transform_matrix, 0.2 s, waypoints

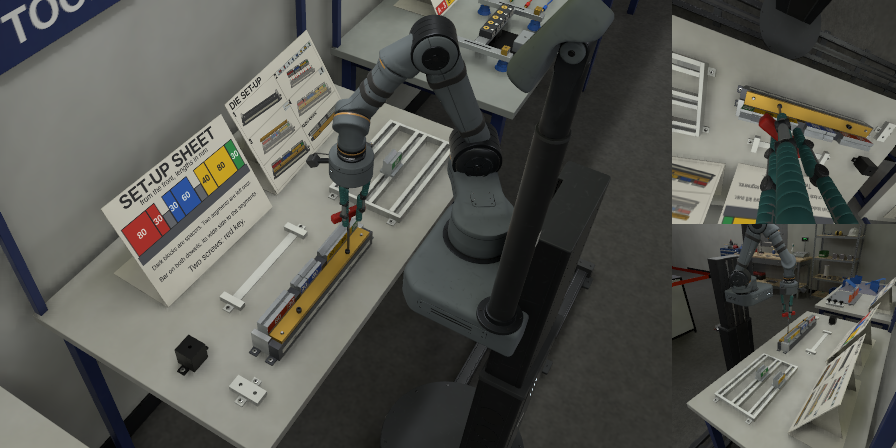R 376 7 1049, 0 0 -100, -88 48 0, 27. Base. Camera -223 1033 2295, 36 -58 -73, -85 -53 0
matrix: -0.482 -0.876 -0.002 0.376 -0.876 0.482 0.000 0.007 0.001 0.002 -1.000 1.049; gripper: 0.027
base: 0.000 0.000 0.000

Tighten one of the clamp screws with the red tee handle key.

matrix: -0.051 -0.999 -0.001 0.375 -0.999 0.051 0.000 0.005 0.000 0.001 -1.000 1.048; gripper: 0.017
